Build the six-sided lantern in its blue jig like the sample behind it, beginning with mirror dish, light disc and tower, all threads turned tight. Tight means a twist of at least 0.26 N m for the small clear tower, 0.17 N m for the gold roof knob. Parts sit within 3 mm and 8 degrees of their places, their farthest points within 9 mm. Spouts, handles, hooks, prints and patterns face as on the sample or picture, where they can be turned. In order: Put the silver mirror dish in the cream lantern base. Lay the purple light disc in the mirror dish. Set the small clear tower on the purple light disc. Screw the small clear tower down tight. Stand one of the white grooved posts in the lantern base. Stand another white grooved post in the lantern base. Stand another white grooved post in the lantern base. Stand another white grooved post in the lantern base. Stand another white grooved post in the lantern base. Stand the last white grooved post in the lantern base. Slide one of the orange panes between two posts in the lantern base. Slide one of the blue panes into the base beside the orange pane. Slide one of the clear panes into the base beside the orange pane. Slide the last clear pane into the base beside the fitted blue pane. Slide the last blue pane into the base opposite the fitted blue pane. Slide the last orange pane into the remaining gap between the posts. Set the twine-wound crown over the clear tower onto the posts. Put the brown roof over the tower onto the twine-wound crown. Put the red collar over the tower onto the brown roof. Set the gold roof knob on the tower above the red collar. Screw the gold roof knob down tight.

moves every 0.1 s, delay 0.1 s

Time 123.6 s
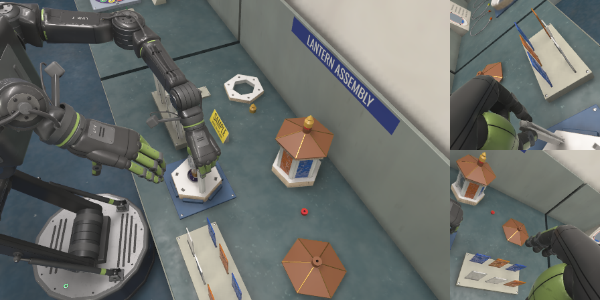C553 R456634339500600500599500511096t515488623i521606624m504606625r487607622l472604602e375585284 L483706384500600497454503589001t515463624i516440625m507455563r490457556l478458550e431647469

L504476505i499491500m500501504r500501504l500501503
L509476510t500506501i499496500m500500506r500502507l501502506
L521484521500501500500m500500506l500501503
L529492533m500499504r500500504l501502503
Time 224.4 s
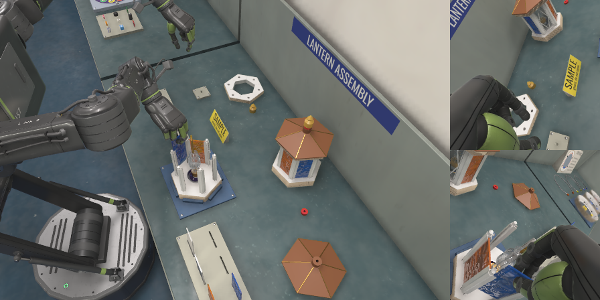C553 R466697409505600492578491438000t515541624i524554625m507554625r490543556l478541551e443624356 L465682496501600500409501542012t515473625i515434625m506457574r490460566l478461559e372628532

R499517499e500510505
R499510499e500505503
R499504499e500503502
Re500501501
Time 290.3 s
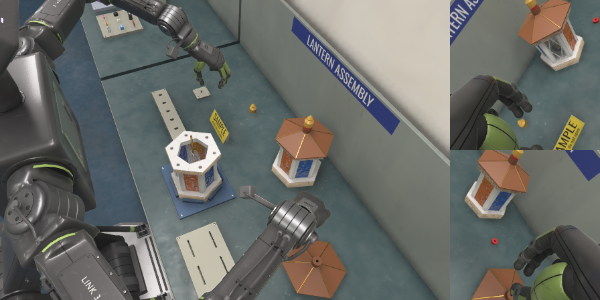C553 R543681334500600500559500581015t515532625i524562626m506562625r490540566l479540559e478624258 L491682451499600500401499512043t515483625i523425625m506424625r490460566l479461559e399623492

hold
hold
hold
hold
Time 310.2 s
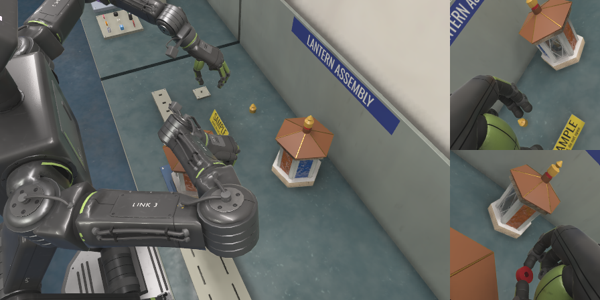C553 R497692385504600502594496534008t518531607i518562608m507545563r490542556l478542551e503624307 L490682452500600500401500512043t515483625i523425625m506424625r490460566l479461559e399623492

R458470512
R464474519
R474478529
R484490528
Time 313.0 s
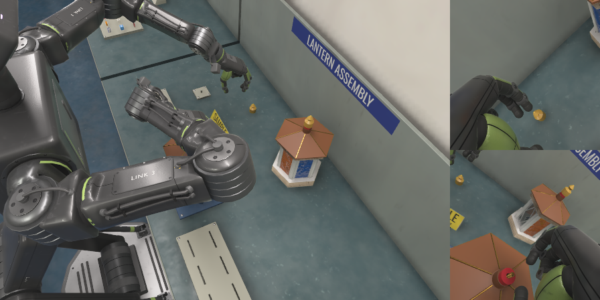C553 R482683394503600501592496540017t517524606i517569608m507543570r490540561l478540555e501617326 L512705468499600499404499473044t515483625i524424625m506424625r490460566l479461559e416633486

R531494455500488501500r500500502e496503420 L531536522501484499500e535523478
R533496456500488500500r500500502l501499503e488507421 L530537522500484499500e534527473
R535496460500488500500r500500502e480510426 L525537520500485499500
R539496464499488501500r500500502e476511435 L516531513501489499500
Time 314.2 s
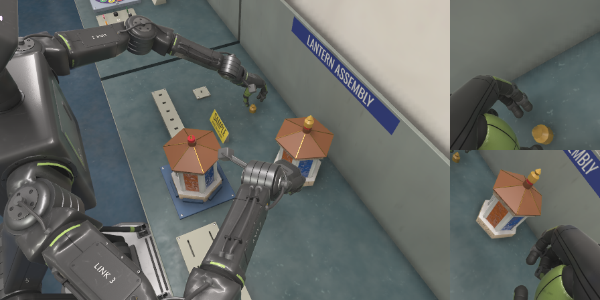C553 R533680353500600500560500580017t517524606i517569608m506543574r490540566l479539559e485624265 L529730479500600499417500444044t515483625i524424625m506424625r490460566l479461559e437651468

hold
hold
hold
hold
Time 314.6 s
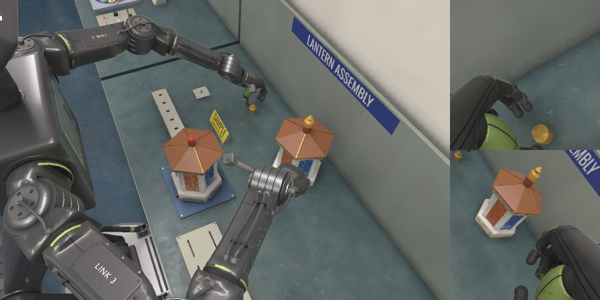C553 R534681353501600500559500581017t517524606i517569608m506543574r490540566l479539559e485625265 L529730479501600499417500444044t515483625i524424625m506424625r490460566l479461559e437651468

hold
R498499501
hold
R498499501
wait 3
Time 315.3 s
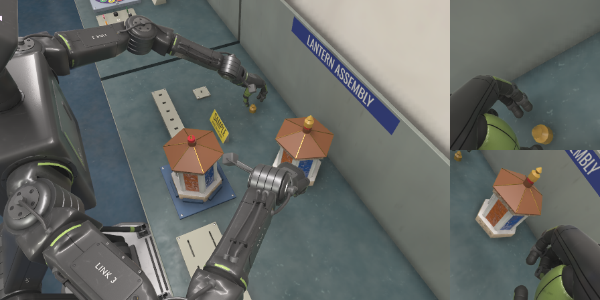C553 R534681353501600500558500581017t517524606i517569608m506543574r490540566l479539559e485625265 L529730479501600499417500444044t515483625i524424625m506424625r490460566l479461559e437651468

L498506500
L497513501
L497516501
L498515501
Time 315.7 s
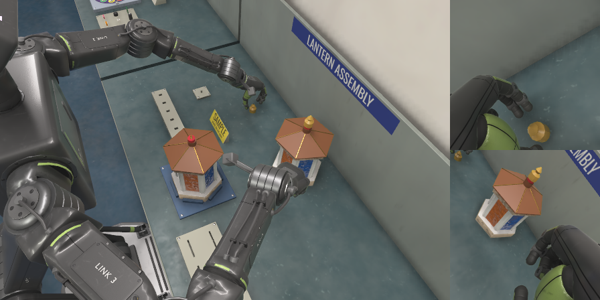C553 R534681353501600500559500581017t517524606i517569608m506543574r490540566l479539559e485625265 L528734480500600499417500444044t515483625i524424625m506424625r490460566l479461559e437653467

L498515500
L498512500
L498507499
hold
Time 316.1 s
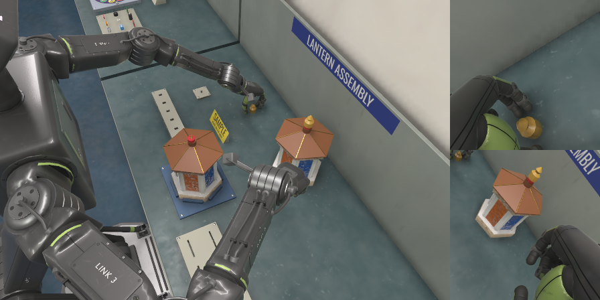C553 R534681353501600500559500581017t517524606i517569608m506543574r490540566l479539559e485625265 L528741480500600499417500444044t515483625i524424625m506424625r490460566l479461559e438658464

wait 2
Lt500494500i500505500m500505500
hold
Lt500495500i500505500m500505500
Lt500495500i500505500m500505500
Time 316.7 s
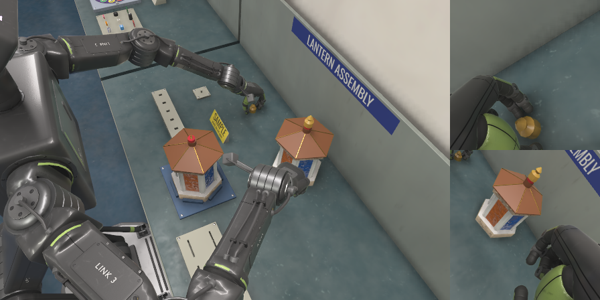C553 R534681353501600500559500581017t517524606i517569608m506543574r490540566l479539559e485625265 L528741480501600499417500444036t515479625i524427625m506428625r490460566l479461559e438658464

Lt500495500i500505500m500505500
Lt500495500i500505500m500505500
Lt500495500i500505500m500505500
Lt500495500i500505500m500505500
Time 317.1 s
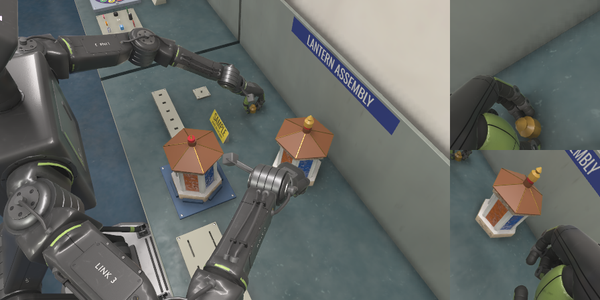C553 R534681353501600500559500581017t517524606i517569608m506543574r490540566l479539559e485625265 L528741480501600499417500444025t515474625i524433625m506434625r490460566l479461559e438658464

Lt500499500i500505500m500502500
Lt501489497i499504499m500504498r500500499
Lt502478493i498508497m500509496r500500497l500500498
L499499500t503474490i498510496m500510495
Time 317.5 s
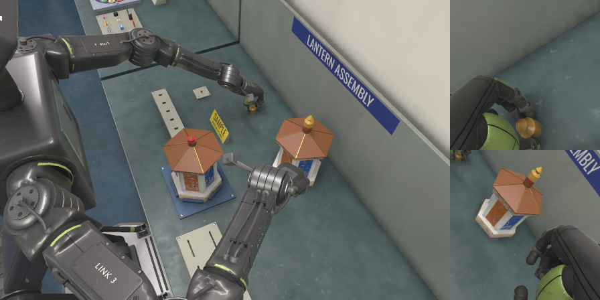C553 R534681353501600500559500581017t517524606i517569608m506543574r490540566l479539559e485625265 L528741480501600499417500444021t515472625i524437626m506436625r490460566l479461559e438658464

L498494499500499500500t502480493i498509497m500509496r500500497l501500497
L497485496500498500500r500500497
L493475488500495500500r500500497l501500498
L487470476500491500500r500500497l500500498e495475515
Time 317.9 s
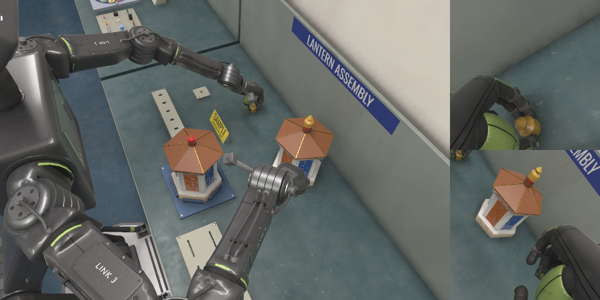C553 R534681353501600500559500581017t517524606i517569608m506543574r490540566l479539559e485625265 L528738479500600499418500443019t515470624i524436625m506436625r490460562l479460556e438656465

L483468466500489500500t502480494i498510497r500500497l500500498
L481468460500488500500t502478492i498512496m499511495l500500498
L481468459500487500500t502475491i498513496m499513495r500499497l500499498
L481469459500487501500t503474490i498514495m500513494
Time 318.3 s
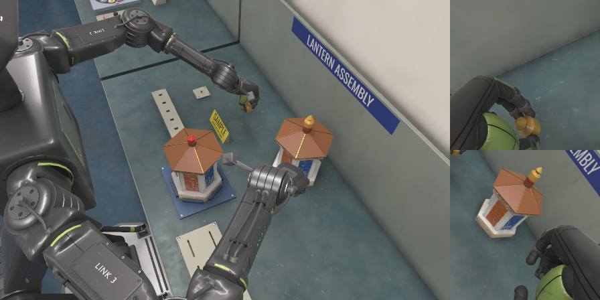C553 R534681353501600500558500581017t517524606i517569608m506543574r490540566l479539559e485625265 L522725466501600500428500431019t515470624i524436625m506436625r491460559l479460553e435646471

L481470458499487501500l500499499e508483494
L481470457499487500500r499499499l500499499e512483490
L480470459500487501500
L480470458500487501500
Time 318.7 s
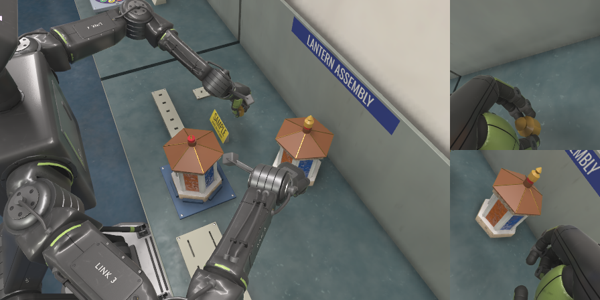C553 R534681353501600500559500581017t517524606i517569608m506543574r490540566l479539559e485625265 L513712448501600500443501418018t515470624i524437625m506436625r490459557l479459552e438638470

L480469458499487501500t502474490i498513496r500498499
L480469458499487501500
L481470458500487501500e518488476
L481470457500487501500e519482472
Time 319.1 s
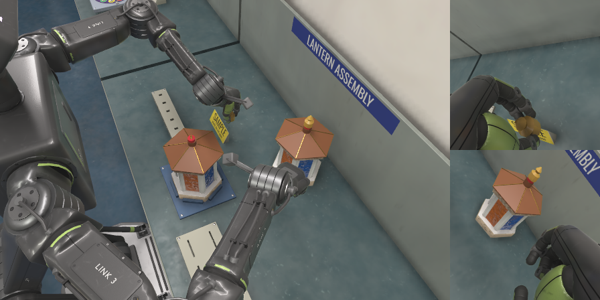C553 R534681353501600500559500581017t517524606i517569608m506543574r490540566l479539559e485625265 L504699430501600500460500408018t515470624i525437625m507436625r490457556l478459551e444634463

L481469457499487501500e517469469
L480470457499487501500e515460464
L478469459500487500500e511457462
L476469461500487500500e506459463
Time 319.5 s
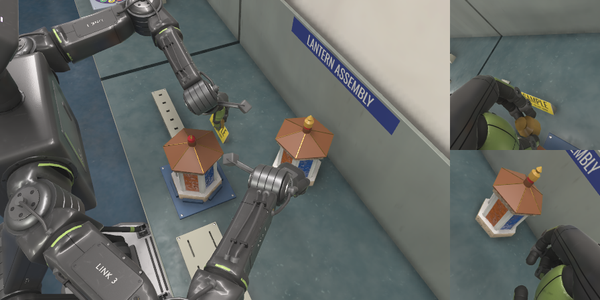C553 R534681353501600500559500581017t517524606i517569608m506543574r490540566l479539559e485625265 L496686412501600500479500402018t515470624i525437625m507436625r490457556l478459551e450621450

L470473468499486501500e502471473
L462478479499486501500e498478485
L465490490499488501500e497487494
L479506497499492501500e502504499
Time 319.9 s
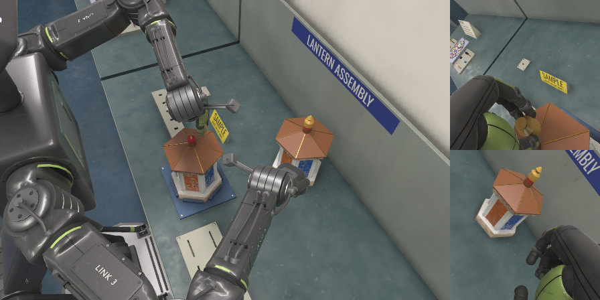C553 R534681353501600500559500581017t517524606i517569608m506543574r490540566l479539559e486625265 L483675399501600501500501400018t515470624i525437625m507436625r490457556l478459551e451607439

L491512499499496501500e505514501
L497506500
hold
hold
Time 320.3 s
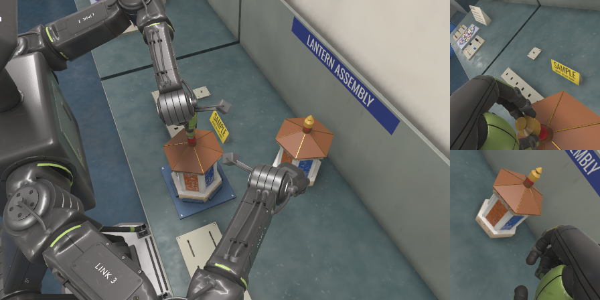C553 R534681353501600500558500581017t517524606i517569608m506543574r490540566l479539559e486625265 L478678398501600500507500400018t515470624i525437625m507436625r490457556l478459551e452609439

L498499500
L498501500
L498504501t504474490i497513495
L498506501
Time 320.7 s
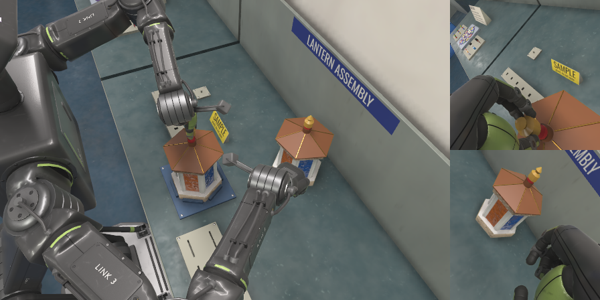C553 R534681353501600500559500581017t517524606i517569608m506543574r490540566l479539559e486625265 L478678398501600500507500400018t515470624i525437625m507436625r490457556l478459551e452609439

L499506501
L499506501
L499506500
L498504500
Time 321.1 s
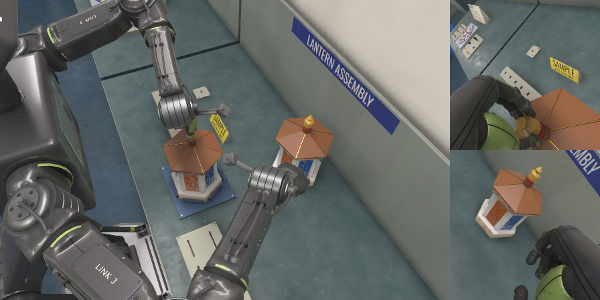C553 R534681353501600500559500581017t517524606i517569608m506543574r490540566l479539559e486625265 L478681398500600500507500400018t516470624i524437625m507436625r490457556l478459551e452611439

hold
hold
L499499501500512500500e497490499
L499499501500526500500e493481501
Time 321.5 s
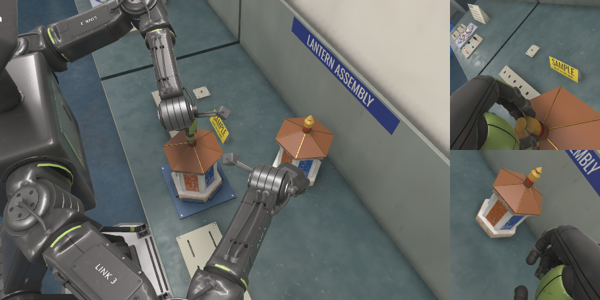C553 R534681353501600500559500581017t517524606i517569608m506543574r490540566l479539559e486625265 L478682398500600500507500400018t516470624i524437625m507436625r490457556l478459551e453612439

L499499501500537500500
L499500501500544500500
L499500501499548500500
L498499501499548500500
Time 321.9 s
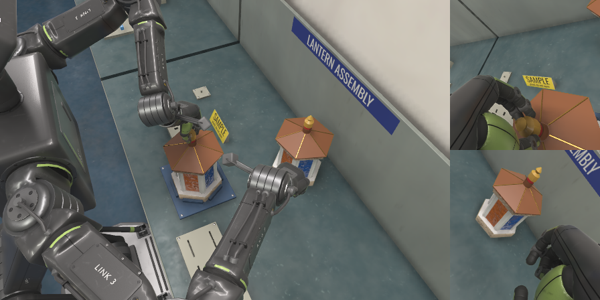C553 R534681353501600500559500581017t517524606i517569608m506543574r490540566l479539559e486625265 L477682398500600500456500410018t516470624i524437625m506437625r490457556l478459551e449605444

L498499501500548500500
L499500500500548500500
L498499500500548499500e471504539
L498499500500548499500
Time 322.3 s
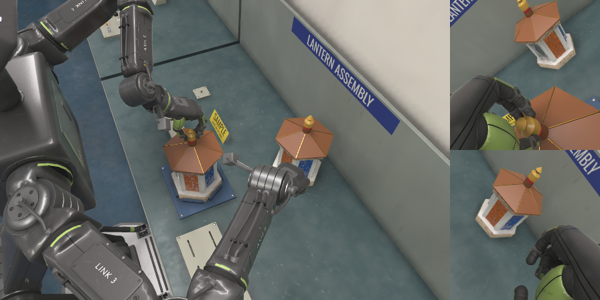C553 R534681353501600500559500581017t517524606i517569608m506543574r490540566l479539559e486625265 L477682398499600499407499463018t516470624i524437625m506437624r490457556l478459551e440605460

L498500500500547500500
L498500501500546500500e471503525
L498500501500540500500
L498500501500534500500t501474490m499513495
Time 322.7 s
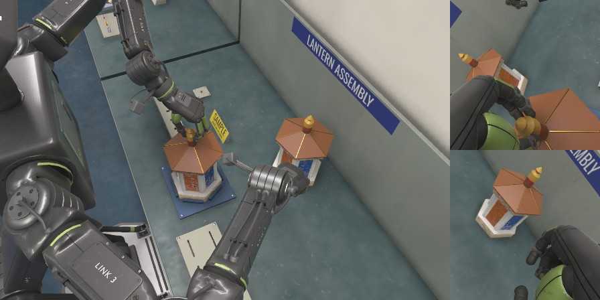C553 R534681353501600500559500581017t517524606i517569608m506543574r490540566l479539559e485625265 L477682398500600500406500533018t516470624i524436625m506436625r490457556l478459551e427607474

L498500501500530501500
L498499501499529501500
L499499501499528500500e500525510
L499500501500528500500e504542512
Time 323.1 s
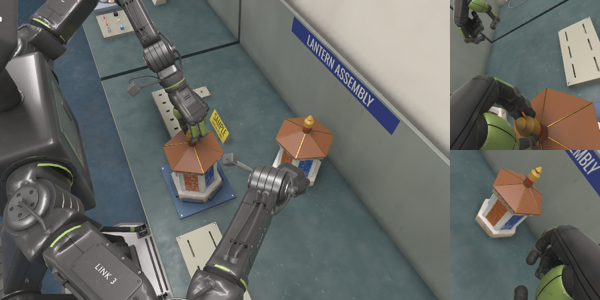C553 R534681353501600500559500581017t517524606i517569608m506543574r490540566l479539559e485625265 L477682398499600500432500573018t515469624i524436625m506436625r490457556l478459551e422606477

L498500501500531500500e508551508
L499500501500538500500e514549500
L499500501500542500500
L498500501500538500500
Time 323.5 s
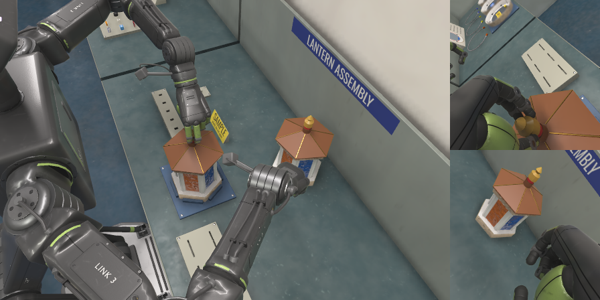C553 R534681353501600500558500581017t517524606i517569608m506543574r490540566l479539559e485625265 L477682398499600499474501597018t515470624i524436625m506436625r490457556l478459551e425626480

L498499501500530500500
L498499501500517499500
hold
hold
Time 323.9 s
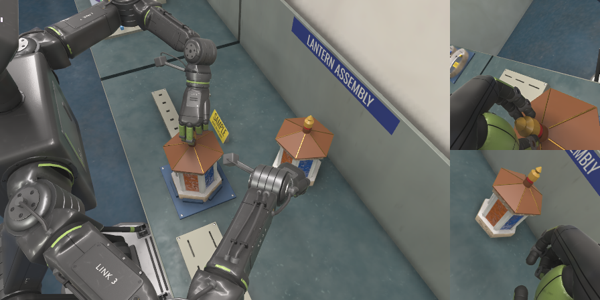C553 R534681353501600500559500581017t517524606i517569608m506543574r490540566l479539559e485625265 L478682399500600499517501598018t515470624i524436625m506436625r490457556l478459551e432633476

L498499501501500500500
hold
Lt502482494i498509497m500510496
Lt501495499i500503499m500503499
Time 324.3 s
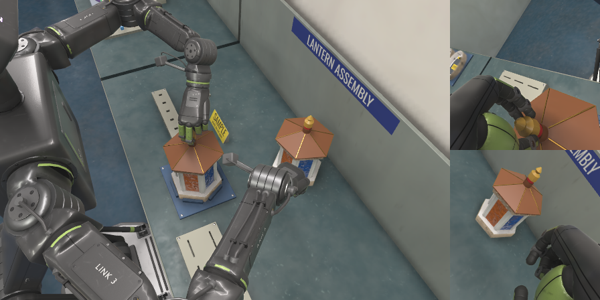C553 R534681353501600500559500581017t517524606i517569608m506543574r490540566l479539559e485625265 L478682399500600499518501598018t514469624i524437625m506436625r490457556l478459551e432632475

Lt500501500i500499500m500499500
Lt500503500i500497500m500497500
L499500501500496500500t500506500i500495500m500495500
L499500500500486500500t501506500i500494500m500494500r500501502l500501504
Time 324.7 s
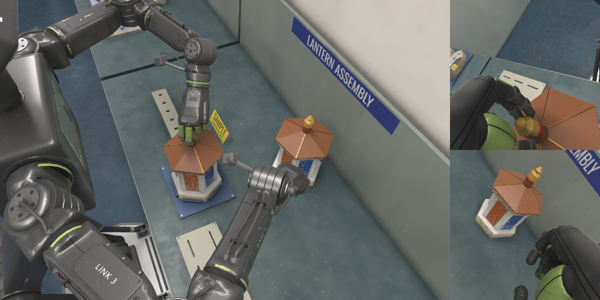C553 R534681353501600500559500581017t517524606i517569608m506543574r490540566l479539559e485625265 L477682399500600499518501598024t514472624i524434625m506433625r490457556l478459551e432632475

L499499500501475500500t501504500i500497500m501496500r500502506l500501503e487491510
L498498501501464500500t501501500m501499500r500501504l500502506
L499498500500458499500r500502506e480471511
L498499500499460499500r500501505l501501504
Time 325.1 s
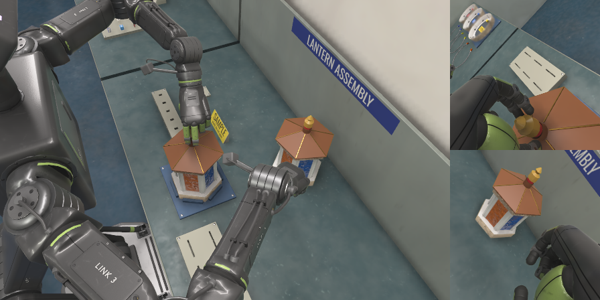C553 R534681353501600500558500581017t517524606i517569608m506543574r490540566l479539559e485625265 L477682399499600500475499597033t515477624i524430625m506429625r490458561l478461556e427629479

L498498500499464500500r500501504
L498498499500467500500r500500502
L499499500500466500500l500500501e502495498
L499500500500464500500
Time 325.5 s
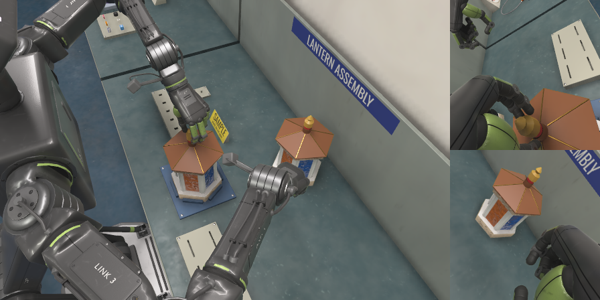C553 R534681353501600500559500581017t517524606i517569608m506543574r490540566l479539559e485625265 L477682399500600500429500570032t515477624i524430625m507429625r490460565l479461559e422617480

L500499500500462500500
L500498500500458499500
L499498499500454499500
L499499499500452500500e534495469
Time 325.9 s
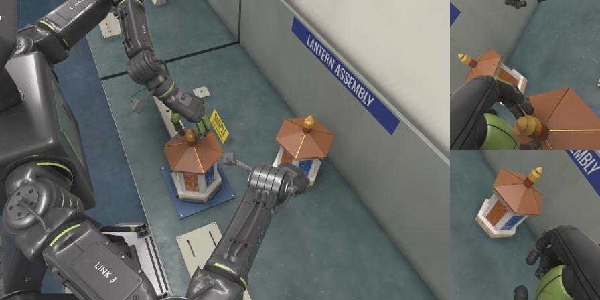C553 R534681353501600500559500581017t517524606i517569608m506543574r490540566l479539559e485625265 L477682399500600500401500517032t515477624i524430625m507429625r490460566l478461560e428617477

L499499500500452500500
L499499500500451500500e534497460
L499499500500451500500
L499499500501451501500e525491458
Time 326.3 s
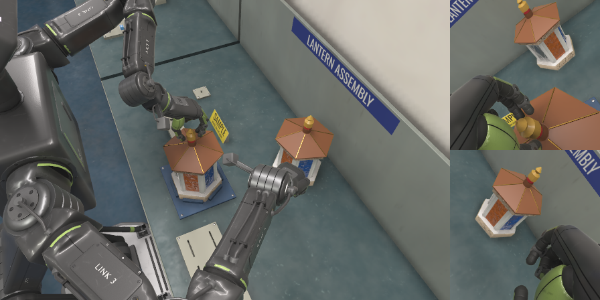C553 R534681353501600500559500581017t517524606i517569608m506543574r490540566l479539559e485625265 L478682398500600499415500447032t515477624i524430625m507429625r490460566l478461560e442616462

L498500500500451501500e518478455
L498498500500451500500e511472458
L498498500500453500500e508481465
L499499500500461500500e509505482
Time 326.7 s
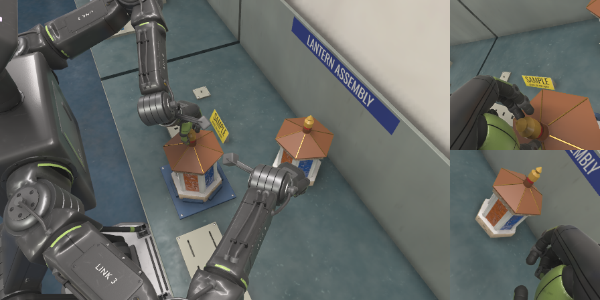C553 R534681353501600500559500581017t517524606i517569608m506543574r490540566l479539559e486625265 L477682398500600500473500404032t515477624i524430625m507429625r490460566l478461560e450609444

L499499501500472500500e509523497
L499500502500486501500
L499500501500496500500
hold
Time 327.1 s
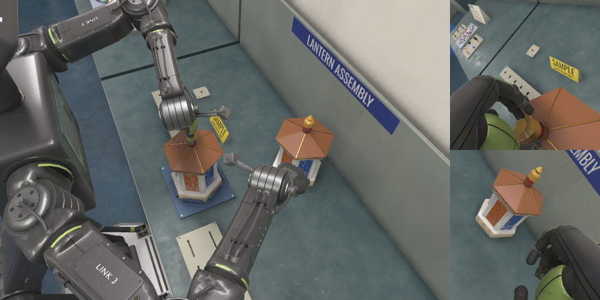C553 R534681353501600499559500581017t517524606i517569608m506543574r490540566l479539559e486625265 L478682398500600500508500400032t515477624i524430625m507429625r490460566l478461560e453613440

hold
L498499500
Lt500498500i499501500m500502500
Lt500495500i499504500m500505500
